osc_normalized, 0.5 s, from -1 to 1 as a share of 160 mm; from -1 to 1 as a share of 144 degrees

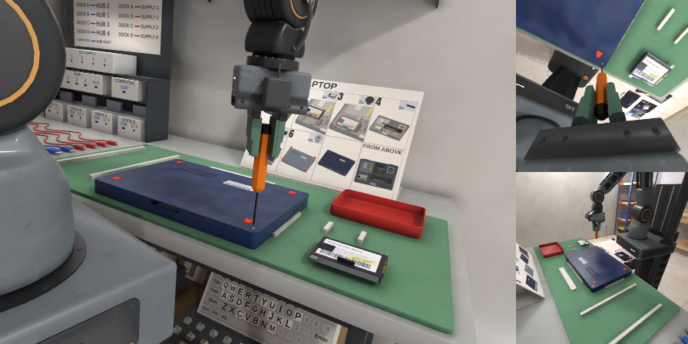R 378 -36 164, 0 0 -100, 76 -65 0, 18. Base. Camera -5 -317 257, 77 57 -27, 62 -78 12

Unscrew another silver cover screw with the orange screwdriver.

[0.002, -0.003, -0.026, 0.002, -0.002, -0.261, 0.82, 0.000, 0.000, 0.000]
